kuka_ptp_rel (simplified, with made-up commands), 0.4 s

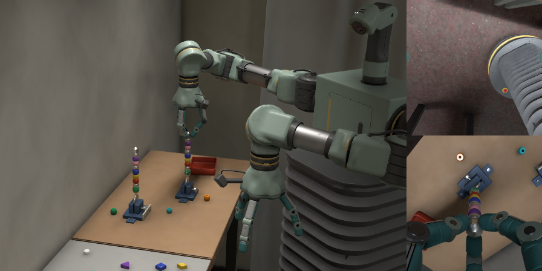R joints 90 83 -71 121 -130 134 -163, 338 -430 209, 0 0 -100, 89 -46 0, 12, tips 0 -14 146, 13 7 146, -12 7 145. L joints 102 36 -92 101 -117 114 -63, 495 170 202, 0 0 -100, 0 -100 0, 142, tips 0 82 147, 71 -41 147, -71 -41 147. Torso joints 332. Base. Camera 1225 1135 844, -49 -81 -34, -86 51 2

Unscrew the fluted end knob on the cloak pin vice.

R: PTP_REL {A1 -0.94, A2 -0.26, A3 1.18, A4 0.02, A5 -0.38, A6 0.55, A7 12.29}
R: GRIP(14.7)
R: SET_thumb({thumb_x 0.0, thumb_y -12.2, thumb_z 4.5})
R: SET_index({index_x 13.9, index_y 8.7, index_z 6.7})
R: SET_middle({middle_x -12.4, middle_y 6.5, middle_z 5.6})
